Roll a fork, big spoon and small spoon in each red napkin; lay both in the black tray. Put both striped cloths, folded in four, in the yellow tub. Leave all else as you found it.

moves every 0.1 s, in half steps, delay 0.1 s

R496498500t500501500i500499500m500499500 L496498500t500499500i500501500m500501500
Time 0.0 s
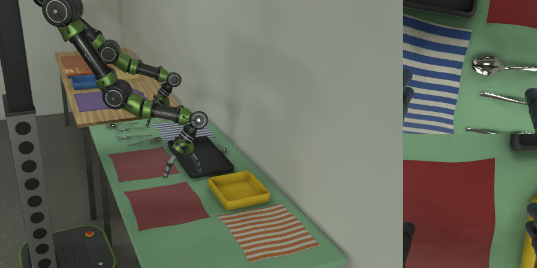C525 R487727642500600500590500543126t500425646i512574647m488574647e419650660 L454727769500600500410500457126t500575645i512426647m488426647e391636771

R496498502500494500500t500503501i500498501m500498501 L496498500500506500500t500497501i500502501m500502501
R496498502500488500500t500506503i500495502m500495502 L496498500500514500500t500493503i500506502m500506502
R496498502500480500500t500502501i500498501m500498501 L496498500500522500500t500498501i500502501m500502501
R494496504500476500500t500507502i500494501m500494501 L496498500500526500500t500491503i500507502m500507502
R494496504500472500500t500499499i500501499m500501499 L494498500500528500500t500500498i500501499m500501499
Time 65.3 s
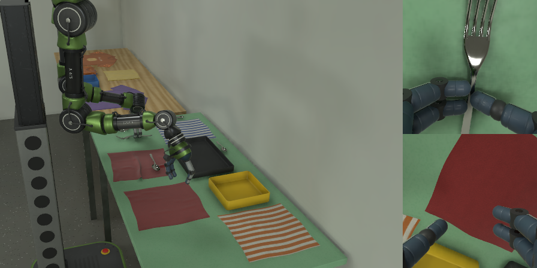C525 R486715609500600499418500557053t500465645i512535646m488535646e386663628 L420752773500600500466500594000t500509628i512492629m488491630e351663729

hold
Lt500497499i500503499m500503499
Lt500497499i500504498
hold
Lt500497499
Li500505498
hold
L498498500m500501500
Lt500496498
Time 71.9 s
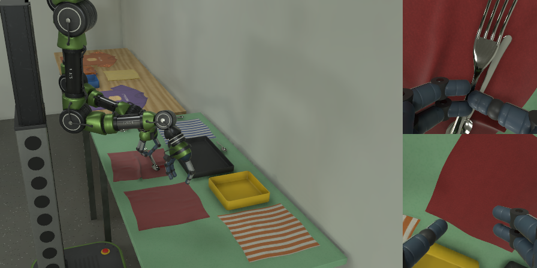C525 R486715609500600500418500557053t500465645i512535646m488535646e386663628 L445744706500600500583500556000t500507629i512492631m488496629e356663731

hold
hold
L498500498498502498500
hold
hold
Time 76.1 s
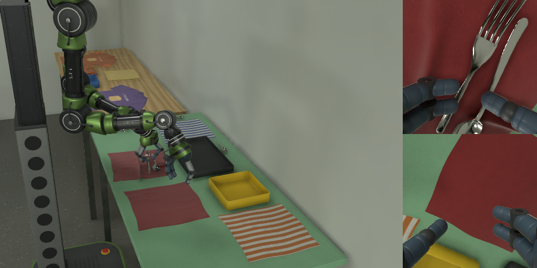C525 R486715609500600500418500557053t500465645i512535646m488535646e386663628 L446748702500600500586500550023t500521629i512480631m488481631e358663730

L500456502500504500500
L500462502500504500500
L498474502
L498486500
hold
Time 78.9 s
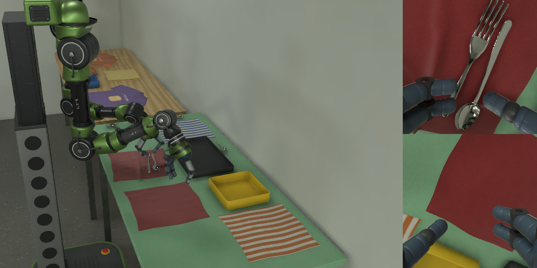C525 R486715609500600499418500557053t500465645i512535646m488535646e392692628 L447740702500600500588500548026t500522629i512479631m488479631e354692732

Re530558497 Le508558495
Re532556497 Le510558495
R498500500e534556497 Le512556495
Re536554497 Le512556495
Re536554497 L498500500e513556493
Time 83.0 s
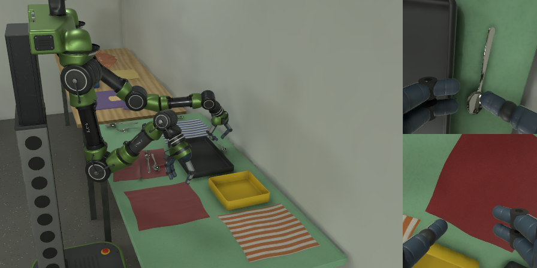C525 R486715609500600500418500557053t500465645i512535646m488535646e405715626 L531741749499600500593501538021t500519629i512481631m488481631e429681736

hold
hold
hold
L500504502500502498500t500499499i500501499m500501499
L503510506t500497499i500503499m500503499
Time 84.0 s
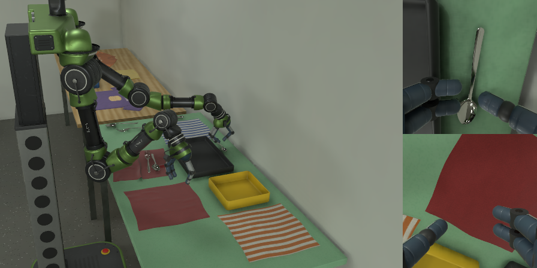C525 R486715609500600500418500557053t500465645i512535646m488535646e406715626 L533745751500600500594500535017t500517629i512483630m488483630e430679737

Lt500499500
Lt500501500i500500501m500500501
Lt500500501i500501500m500501500
hold
Lt500499500
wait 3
L496496502
hold
hold
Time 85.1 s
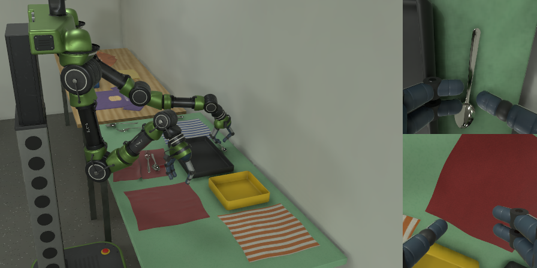C525 R486715609500600500418500557053t500465645i512535646m488535646e405715626 L534746751500600500594500533013t500515629i512485630m488485630e431677738

hold
L498498500
L498500500
L498504500
L496506500
L496506500
L496506500
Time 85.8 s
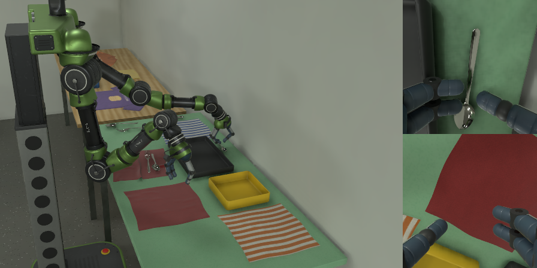C525 R486715609500600500418500557053t500465645i512535646m488535646e405715626 L534747751500600500594500533013t500515629i512485630m488485630e432677738

L496508500
L498508500
L498506500
L496506500
L496508500
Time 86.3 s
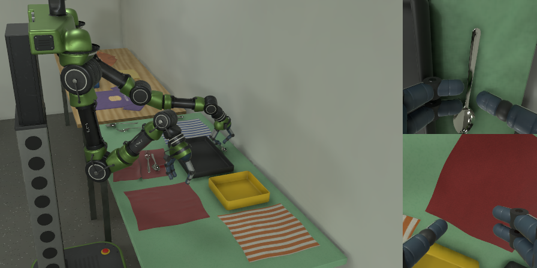C525 R486715609500600500418500557053t500465645i512535646m488535646e405715626 L534749751500600500594500534013t500515629i512485630m488486630e432676738

L496508500m500499501
L496496500
hold
hold
L496496500
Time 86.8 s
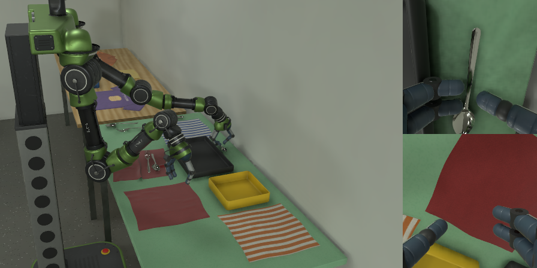C525 R486715609500600500418500557053t500465645i512535646m488535646e405715626 L534749751500600500594500534013t500515629i512486630m488486631e432676738

hold
hold
Lt500496500i500504500m500504500
L496496500t500495500i500505500m500505500
Lt500495500m500505499
Lt500495500i500505500m500505499
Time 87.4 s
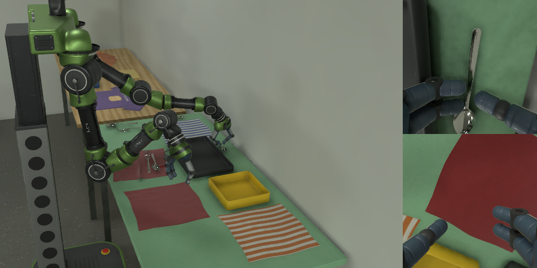C525 R486715609500600500418500557053t500465645i512535646m488535646e405715626 L534749751500600500594500533007t500513629i512488630m488488631e432676738

Lt500495500i500505500m500505500
Lt500495500i500505500m500505500
Lt500499500i500501500m500501500
Lt500498499i500502499m500501499
Lt500498499m500501499
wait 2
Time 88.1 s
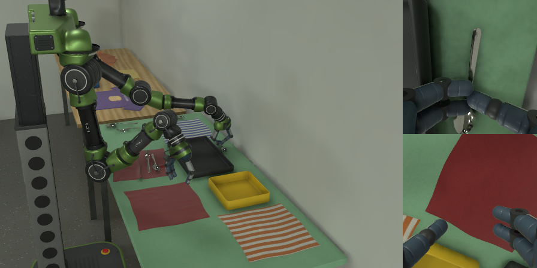C525 R486715609500600500418500557053t500465645i512535646m488535646e405715626 L534749751500600500594500533000t500505629i512495630m488495630e432677738

hold
L494498501
L492500501
hold
L492500499
L494500499
L494502499
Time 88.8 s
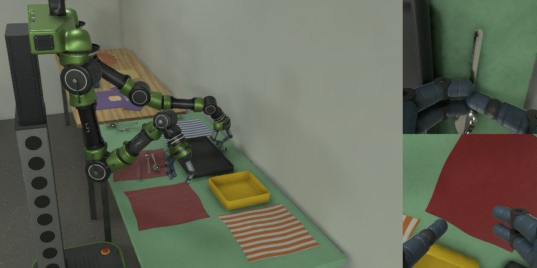C525 R486715609500600500418500557053t500465645i512535646m488535646e405715626 L533749751500600500594500533000t500505629i512495630m488495630e431678738

L496504500
hold
L496502500
L496502500
L496502500
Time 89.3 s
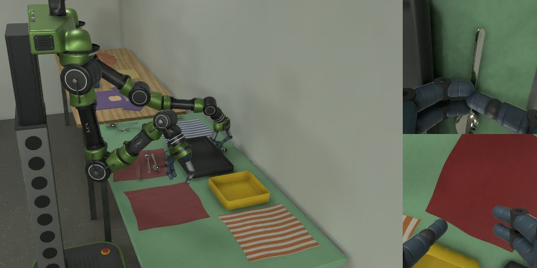C525 R486715609500600500418500557053t500465645i512535646m488535646e405715626 L533750751500600500594500533000t500505629i512495630m488495630e431678738

L498504500
L498504500m500501500
L496506500
L496508500
L496498500
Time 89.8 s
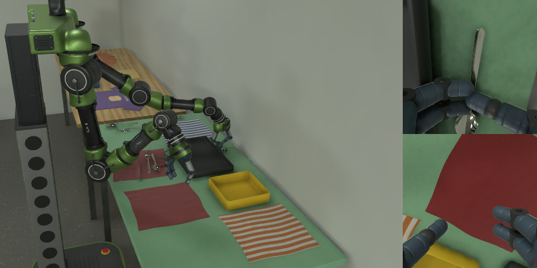C525 R486715609500600500418500557053t500465645i512535646m488535646e405715626 L533750751500600500594500533000t500505628i512495630m488495630e432677738

hold
hold
hold
hold
hold
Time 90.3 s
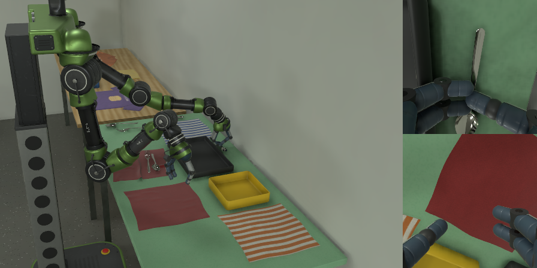C525 R486715609500600500418500557053t500465645i512535646m488535646e406715626 L533750751500600500594500533000t500505628i512495630m488495630e431677738

L498498502
L500498502
L502498504
L504498504
L505498506
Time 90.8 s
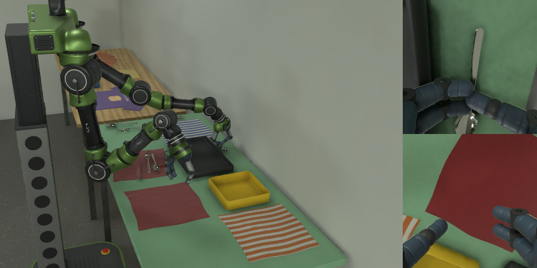C525 R486715609500600500418500557053t500465645i512535646m488535646e406715626 L533750751500600500594500533000t500505629i512495630m488495630e432677738

L506498503
L506498503
L506498503
L502498504
hold
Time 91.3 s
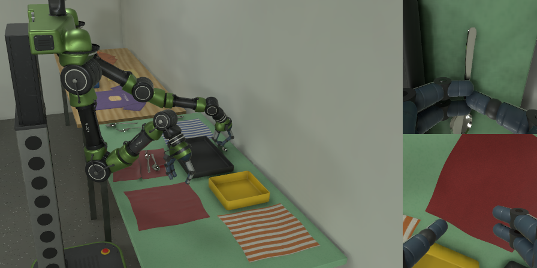C525 R486715609500600500418500557053t500465645i512535646m488535646e405715626 L535750752500600500594500533000t500505629i512495630m488495630e435672738

L498498502
hold
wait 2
L496496500
L496494500t500502500i500499500m500499500
Lt500506500i500494500m500494500
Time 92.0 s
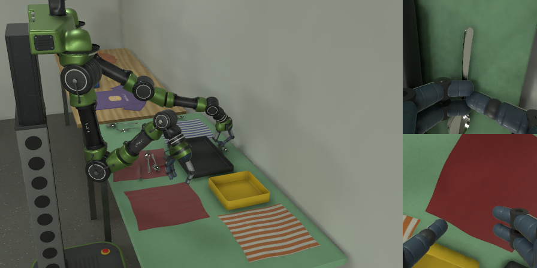C525 R486715609500600500418500557053t500465645i512535646m488535646e405715626 L536750752500600500594500533000t500505629i512495630m488495630e436671738

Lt500509500i500492500m500492500
Lt500508501i500493501m500493501
hold
Lm500498500
Li500499500
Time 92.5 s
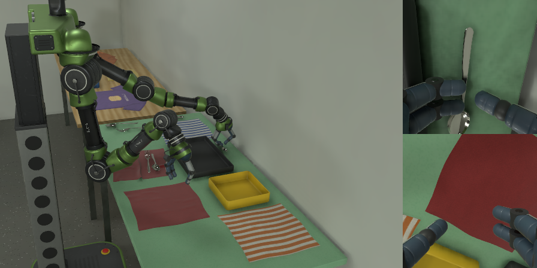C525 R486715609500600500418500557053t500465645i512535646m488535646e405715626 L536750752500600500594500533011t500515630i512487631m488487631e436671738

hold
hold
hold
hold
L494496501
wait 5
L494498501
L492498499500498498500
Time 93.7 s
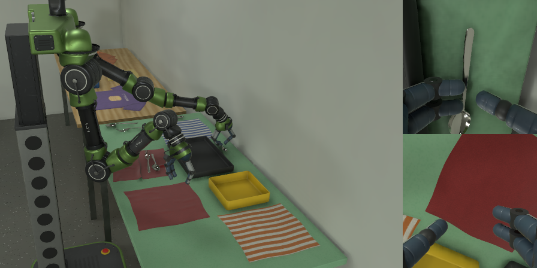C525 R486715609500600500418500557053t500465645i512535646m488535646e405715626 L536750752500600500594500533011t500515630i512486631m488486630e435672738

L490498497
L490498497
L490498497
L492498499
hold
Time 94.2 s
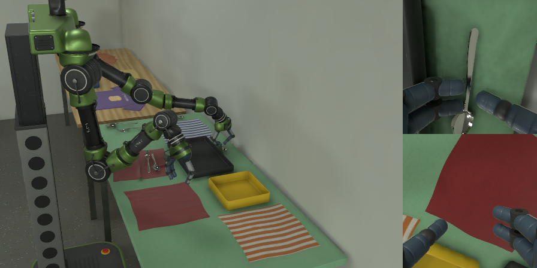C525 R486715609500600500418500557053t500465645i512535646m488535646e405715626 L534750752501600500594499534011t500515630i512486631m488486630e433675738

L494500501
L494502501
L494504501
L496504500
L496506500
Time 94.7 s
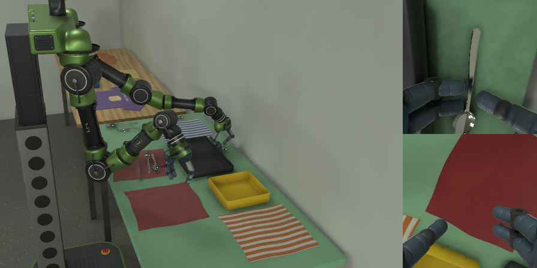C525 R486715609500600500418500557053t500465645i512535646m488535646e405715626 L534750752501600500594499534011t500515630i512486631m488487630e433676738

Lm500499501
L498504502
L498504502m500498501
L500504502
hold
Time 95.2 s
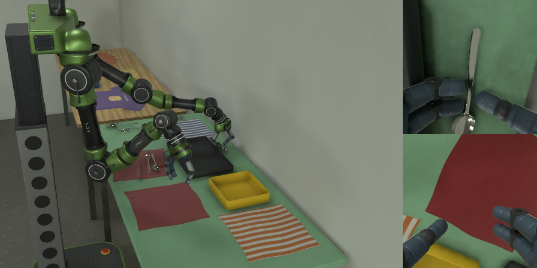C525 R486715609500600500418500557053t500465645i512535646m488535646e405715626 L534751752500600500594500534011t500515630i512486631m488487630e434674738

hold
hold
hold
Lt500495500i500504500m500504500
Li500505500m500505500
Lt500495500i500505500m500505500
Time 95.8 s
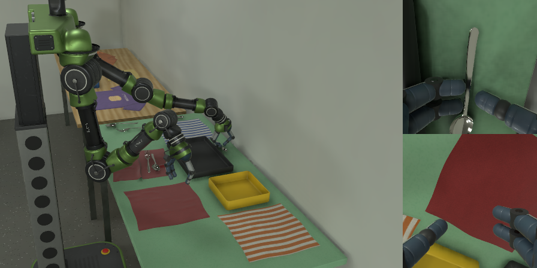C525 R486715609500600500418500557053t500465645i512535646m488535646e405715626 L535752752501600500594499534008t500513630i512488631m488487631e434673738

Lt500495500i500505500m500505500
Lt500495500i500505500m500505500
Lt500499499i500500499m500501499
Lt500498497i500501498m500502498
Lt500497497i500502498
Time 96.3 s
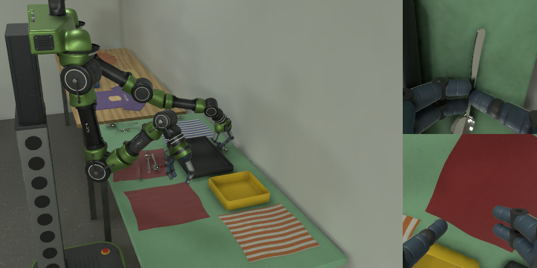C525 R486715609500600500418500557053t500465645i512535646m488535646e405715626 L535752752501600500594499534000t500509630i512492631m488491631e434673738

Lt500496498i500503499m500504498
Li500504498
Lt500498499i500503498
Li500504498
Lt500498499
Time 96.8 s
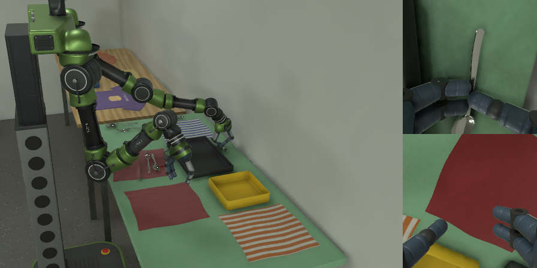C525 R486715609500600500418500557053t500465645i512535646m488535646e405715626 L535752752501600500594499534000t500507628i512492631m488492630e434673738

L496498500t500497499i500505497
hold
L496496500
hold
hold
L496496500
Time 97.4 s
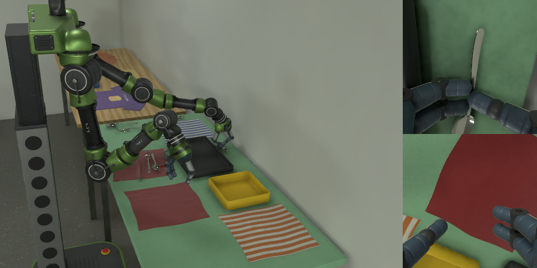C525 R486715609500600500418500557053t500465645i512535646m488535646e406715626 L535751752501600500594499534000t500507629i512493631m488493630e434673738

L496494500
hold
L496494500
hold
L496494500
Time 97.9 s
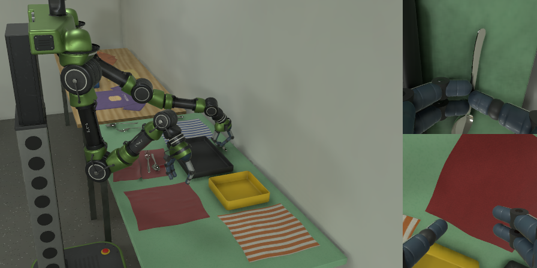C525 R486715609500600500418500557053t500465645i512535646m488535646e405715626 L535751752501600500594499534000t500507629i512493630m488493630e434674738

L496494500
L496492500
L496492502
L496490502
L496490502
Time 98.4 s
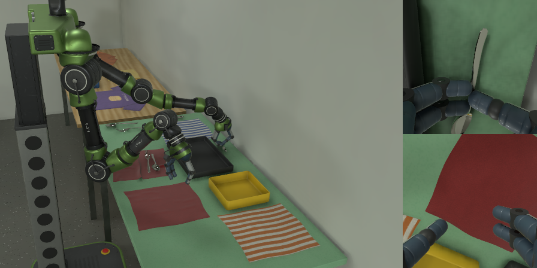C525 R486715609500600500418500557053t500465645i512535646m488535646e405715626 L535750752501600500594499534000t500507629i512494630m488493630e434674738

hold
hold
hold
hold
L496492500
L496488500
